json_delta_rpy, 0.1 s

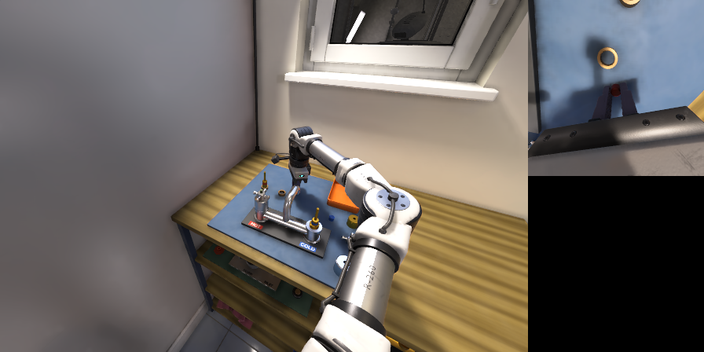R 878 52 29, 0 0 -100, 94 34 0, 16. Base. Camera 255 22 526, 79 20 -58, 25 -97 0

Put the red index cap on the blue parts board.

{"arm": {"position": {"x": 0.3, "y": -0.4, "z": -1.2}, "grip": 0.00}}
